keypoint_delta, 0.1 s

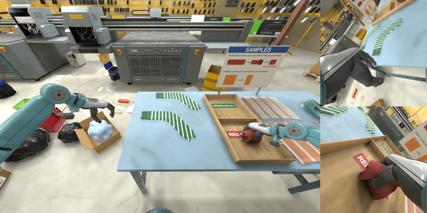R 500 540 335, 0 100 0, -23 0 97, 8, tips 14 35 124, 21 57 125, 4 59 125. L -280 412 369, 0 100 0, -73 0 -68, 46, tips 15 -16 125, 21 -77 125, 5 -77 125. Base. Head 0 42. Camera 1384, 0 67 74, 100 0 0

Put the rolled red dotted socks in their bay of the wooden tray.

R500506500498500508502500492t502507498i500496499m500498499 L500500500497501497503501503i500500500 B500500500 E501499
